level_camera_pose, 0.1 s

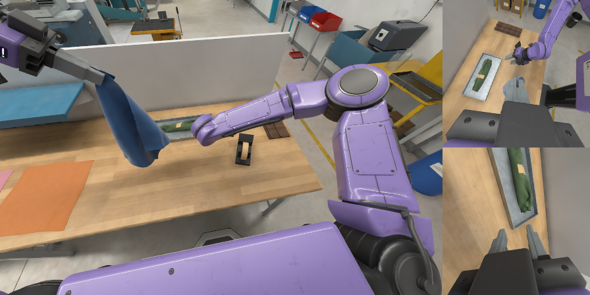R -73 480 424, -16 74 65, -9 -67 74, 40. L -277 178 319, 67 70 22, 31 0 -95, 3. Base. Head -10 55. Camera 623, 0 82 57, 100 0 0
R482620356484574565491433574040 L431544330567570522531500405003 B500500500 E500500

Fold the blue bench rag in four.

R481617353474573563500435576040 L430544330563570532545500411005
